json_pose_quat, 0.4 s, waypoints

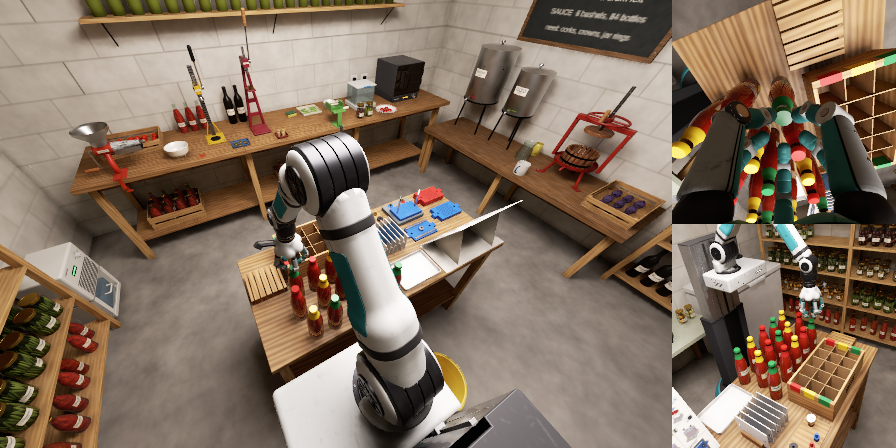R 568 39 255, 5 0 -100, 30 -95 2, 39, tips 0 -28 147, 27 -9 147, 16 22 147, -16 22 146, -26 -9 147. Base. Camera 14 149 1010, 61 -33 -72, -47 -88 0
{"arm": {"position": [0.568, 0.039, 0.255], "rotation": [0.004, 0.988, 0.151, 0.024], "gripper": 0.039, "thumb": [0.000, -0.028, 0.147], "index": [0.027, -0.009, 0.147], "middle": [0.016, 0.022, 0.147], "ring": [-0.016, 0.022, 0.146], "little": [-0.026, -0.009, 0.147]}, "base": [0.000, 0.000, 0.000]}

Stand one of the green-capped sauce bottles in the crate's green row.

{"arm": {"position": [0.569, 0.038, 0.217], "index": [0.025, -0.008, 0.147]}}
